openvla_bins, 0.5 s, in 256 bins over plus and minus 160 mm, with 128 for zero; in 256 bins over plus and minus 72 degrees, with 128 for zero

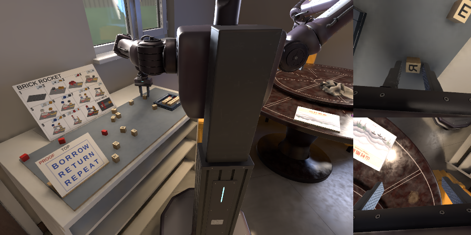R 606 -266 975, 1 85 53, -100 2 -2, 110. L -220 -157 1267, 1 84 54, -99 -8 14, 38. Base. Camera 582, -1 -85 -53

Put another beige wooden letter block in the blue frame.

128 128 128 128 128 128 255 128 129 128 128 128 128 0 128 128 128
